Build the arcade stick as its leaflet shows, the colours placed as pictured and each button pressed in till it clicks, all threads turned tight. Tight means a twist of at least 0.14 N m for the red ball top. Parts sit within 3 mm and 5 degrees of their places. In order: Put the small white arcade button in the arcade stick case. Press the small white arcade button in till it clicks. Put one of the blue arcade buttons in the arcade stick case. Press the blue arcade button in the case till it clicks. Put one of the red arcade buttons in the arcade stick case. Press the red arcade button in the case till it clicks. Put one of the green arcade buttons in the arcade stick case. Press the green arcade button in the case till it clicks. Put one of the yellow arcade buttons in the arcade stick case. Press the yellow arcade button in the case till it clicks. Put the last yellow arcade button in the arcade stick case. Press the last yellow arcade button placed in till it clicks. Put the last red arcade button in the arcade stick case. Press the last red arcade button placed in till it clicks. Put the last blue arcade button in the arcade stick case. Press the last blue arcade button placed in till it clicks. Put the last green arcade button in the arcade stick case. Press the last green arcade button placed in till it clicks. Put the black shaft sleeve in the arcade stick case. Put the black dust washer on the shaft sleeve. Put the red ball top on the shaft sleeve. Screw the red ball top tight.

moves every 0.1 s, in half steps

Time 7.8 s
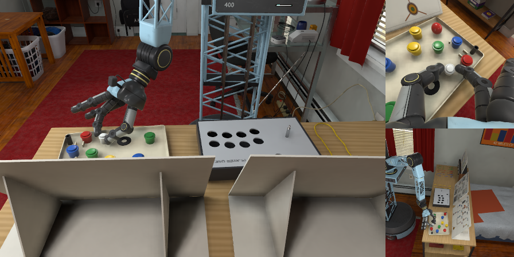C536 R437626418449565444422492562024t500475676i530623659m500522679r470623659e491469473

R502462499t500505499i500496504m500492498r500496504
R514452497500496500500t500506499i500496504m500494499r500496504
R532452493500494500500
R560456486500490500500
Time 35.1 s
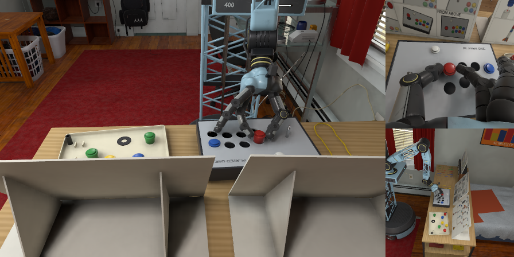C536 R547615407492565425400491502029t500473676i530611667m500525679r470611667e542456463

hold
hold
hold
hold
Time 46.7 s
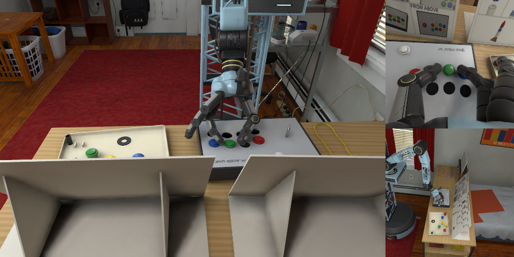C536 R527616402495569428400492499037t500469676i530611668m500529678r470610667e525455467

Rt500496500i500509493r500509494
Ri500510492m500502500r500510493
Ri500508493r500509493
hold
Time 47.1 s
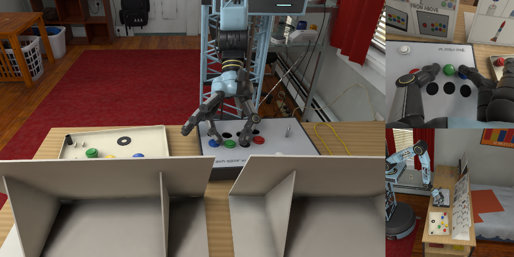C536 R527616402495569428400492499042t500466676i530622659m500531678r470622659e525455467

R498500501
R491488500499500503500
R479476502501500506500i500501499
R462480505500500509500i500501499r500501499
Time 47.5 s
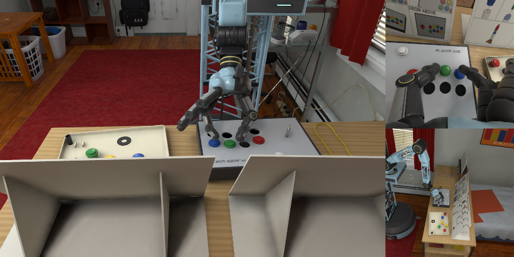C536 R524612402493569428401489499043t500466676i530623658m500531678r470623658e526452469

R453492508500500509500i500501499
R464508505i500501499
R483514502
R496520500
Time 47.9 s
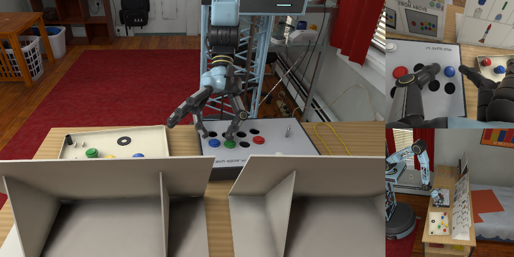C536 R518613403491569428401486499042t500466676i530624657m500532678r470624657e523452469

R498520501
R498520501501502502500
hold
hold
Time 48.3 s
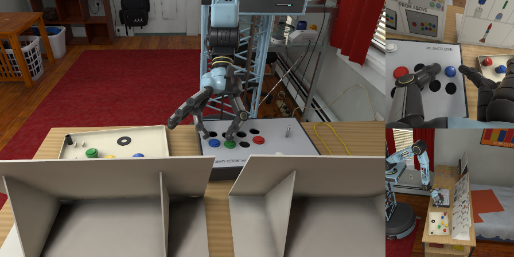C536 R518614403492568427401487499041t500467675i530624657m500532678r470624657e522453469

hold
R494498501t500498501
R490480498t500497502
R473464496500506504500
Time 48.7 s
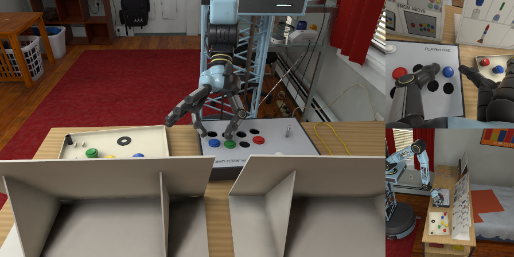C536 R516611403491569428401486500044t500465676i530624657m500532678r470624657e522451470

R453458495499514503500t500500501e514458533
R428462489498524501500t500501499
R412468486496528500500
R403476486496528500500
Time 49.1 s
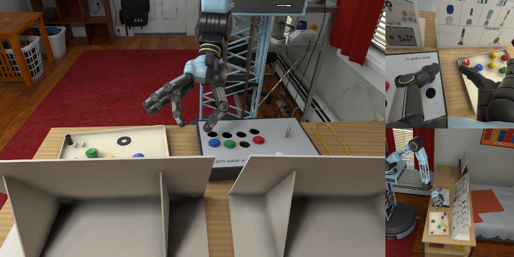C536 R500603401478567429402486517043t500465676i530624657m500532678r470624657e523446476

R402484487496528500500
R402492487496526500500
R401500485496526500500
R399510486497526499500e490516489
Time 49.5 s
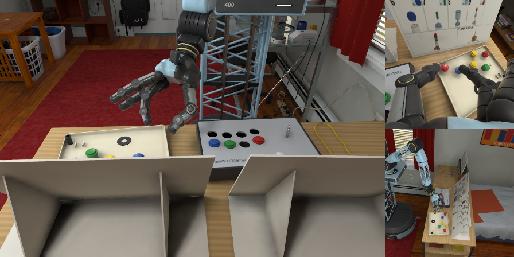C536 R479602398466565432407488535043t500465676i530624657m500532678r470624657e518447476

R403522486497528499500e494524479
R410532485496528502500
R411546487496528502500
R416556488496528502500
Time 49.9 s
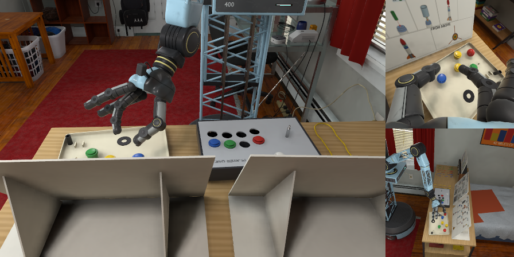C536 R459609395453564439416489553043t500465676i530624657m500532678r470624657e514455470

R427560488496526500500
R444554490496522500500
R459542494498516501500
R480524496
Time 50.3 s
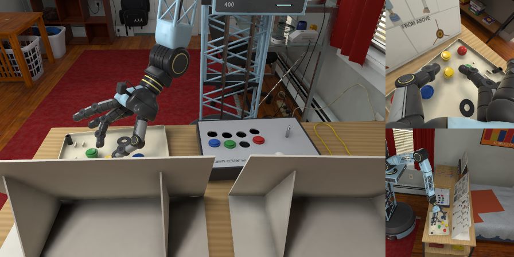C536 R448619393445563445424491565043t500465676i530624657m500532678r470624657e511467463

hold
hold
hold
hold
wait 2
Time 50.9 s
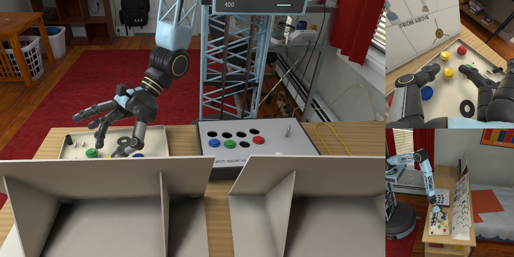C536 R448619393445563445424490565043t500465676i530624657m500532678r470624657e511468462

R499518503
R499534503
R500540500
R500534500
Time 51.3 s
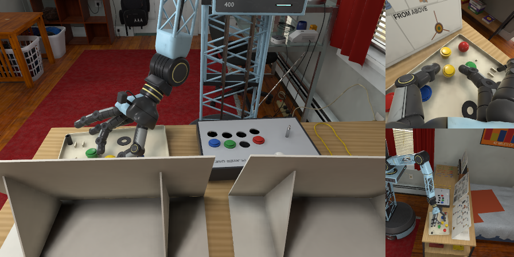C536 R448625393445563445424490565043t500465676i530624657m500532678r470624657e510472461

R501522502
hold
hold
hold
R500502500500502500500t500503500m500497500
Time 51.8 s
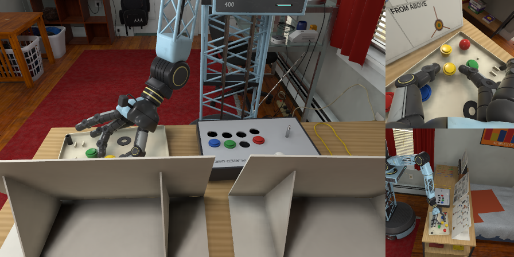C536 R448627393445563445425490565043t500465676i530624657m500531678r470624657e509475460

Rt500506500m500494500
R500502500500502500500t500509500m500490500
Rt500511500m500489500
R500502500500502500500t500505500m500498500
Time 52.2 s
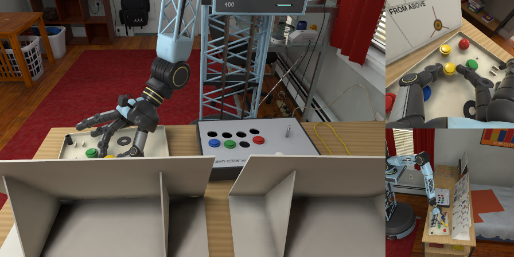C536 R447627393444563446425490566029t500473676i530624657m500525679r470624657e510475460

R502498499t500500499i500498502m500497498r500497503
R502480499i500496504r500493506e515476508
R503460501t500503499i500495505m500492498r500493506e520458517
R515448504i500493506m500494499r500494505e525442523
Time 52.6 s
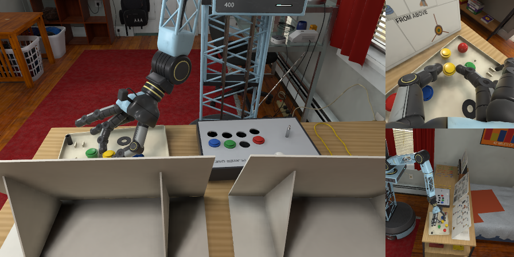C536 R448621393444563446426490566029t500471676i530621661m500524678r470618663e512471461

R532448506500498500500t500505499i500493506r500495504e530440525
R562446507500492500500e542436526
R588448510500490500500
R602456511500490500500i500501499
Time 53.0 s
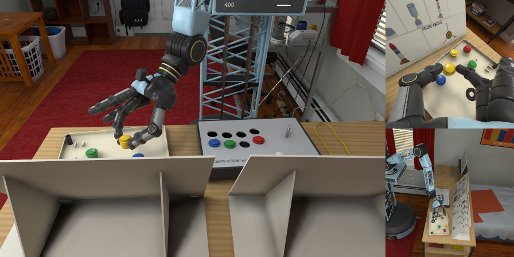C536 R463609395447563443422491562029t500472676i530615665m500524678r470614666e520459465

R606466511500488500500
R608478511500488500500
R611484511500490500500
R613492511500490500500
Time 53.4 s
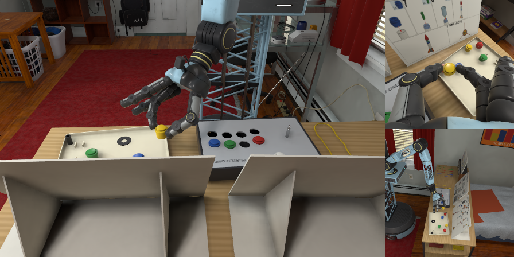C536 R486604398452563439417491556029t500472676i530614666m500524678r470614666e531451469

R614496512500492500500
R612502513500492500500e570482505
R614504512500492500500
R614510512500492500500
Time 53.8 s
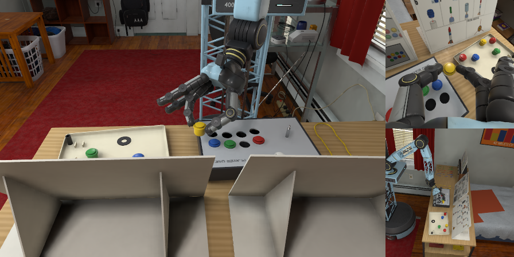C536 R510604401455562436414491551029t500472676i530613666m500524678r470614666e545449469

R611512511500492500500
R609522512500490500500
R604530511500488500500
R585534509500490500500
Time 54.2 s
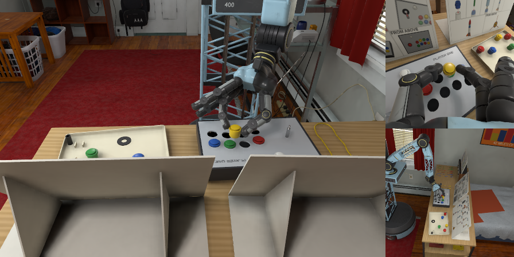C536 R532608403460562433411490544029t500472676i530613666m500524678r470614666e557451467

R559532506500492500500
R530522503
hold
hold
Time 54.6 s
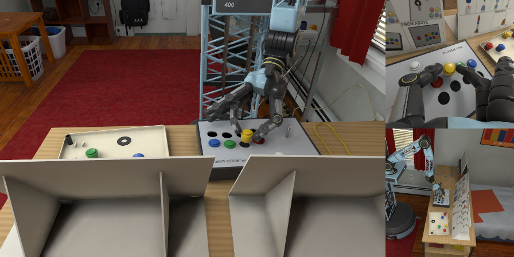C536 R538612404462562432410490542029t500472676i530613666m500524678r470614666e561455464

hold
hold
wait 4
R501506502
R501508502
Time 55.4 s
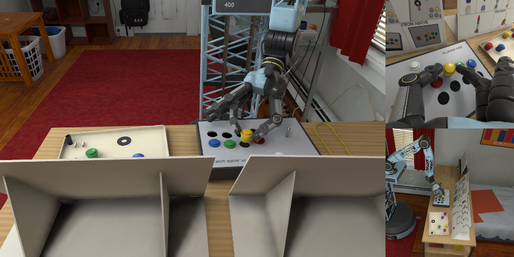C536 R538612404462562432410491542029t500472676i530613666m500524678r470614666e561455464

R500512500
R498516496
R496520497
R496520496
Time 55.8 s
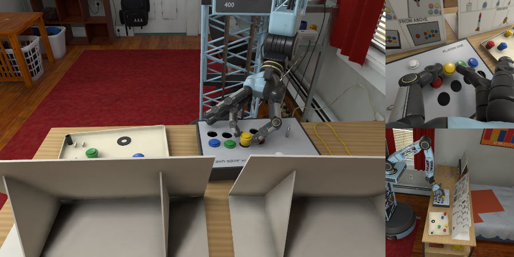C536 R538615403462562432410490542029t500472676i530613666m500524678r470614666e560458462

R498514496
hold
R501502502
hold
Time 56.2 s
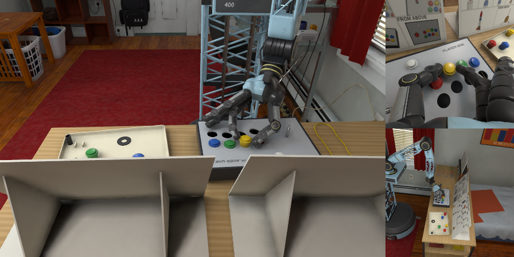C536 R538616403462562432410490542029t500472676i530613666m500524678r470614666e560459461

hold
hold
hold
Rt500502500i500502499m500497500
Rt500501500i500501500m500499500
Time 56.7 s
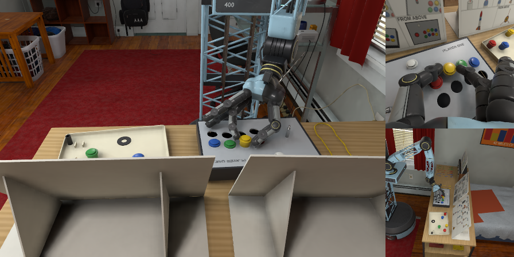C536 R538616403462562432410490542030t500472676i530614666m500525679r470614666e560459461

Rt500499500m500501500
R500502500500502500500
Rt500498500
R500502500500502500500m500501500
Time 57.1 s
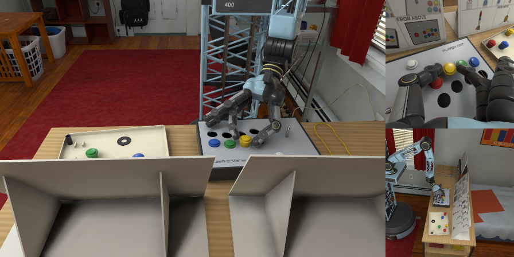C536 R538616403461562432410490543033t500470676i530613667m500526679r470614666e561459461

Rt500495500m500505500r500501499
R500502500500502500500t500495500i500507495m500506500r500505496
Rt500497500r500508494
Ri500506495r500508494
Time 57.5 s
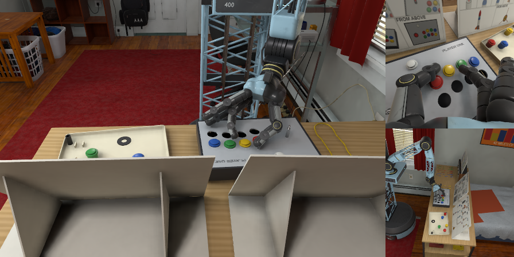C536 R538616403460562433411491544042t500466676i530618663m500532679r470620661e561459461

Ri500507494r500506495
hold
R498500501i500504496r500502498
R490490507501500502500
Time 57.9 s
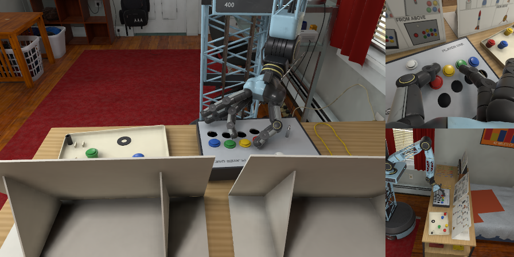C536 R538616403460562433411490544043t500466676i530623658m500532679r470623658e561459461

R480478514503500505500
R469482522504500507500r500503498e501470520
R462494526503500505500e496480513
R471508519502500504500r500502498e493494504
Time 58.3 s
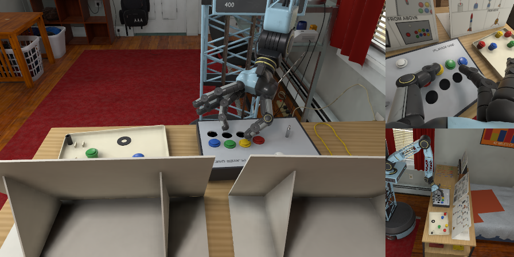C536 R531613408458562434411486543043t500466676i530624657m500532679r470624657e560455464

R485514510
R496520502
R500520500
R498520501t500498500
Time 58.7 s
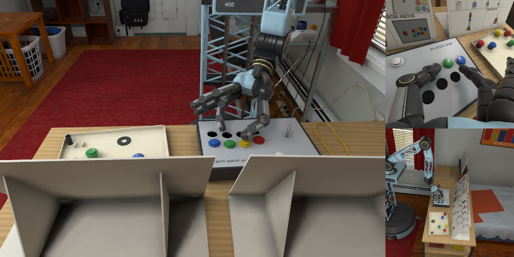C536 R530614408458561433411487543041t500468675i530624657m500532679r470625656e559457462

R498518501
Rt500497501
Rt500496501
R496514502t500496502
R496496502
